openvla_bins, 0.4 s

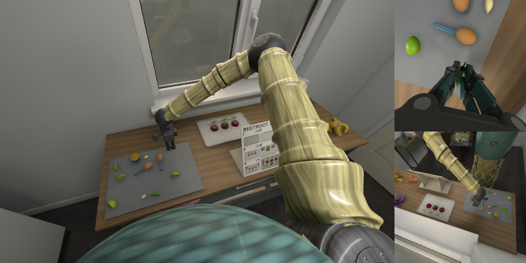R -158 87 889, 0 67 74, -29 -71 64, 12. Base. Head -15 48. Camera 816, 0 -67 -74

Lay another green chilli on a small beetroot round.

187 93 159 127 107 107 21 128 128 128 128 128
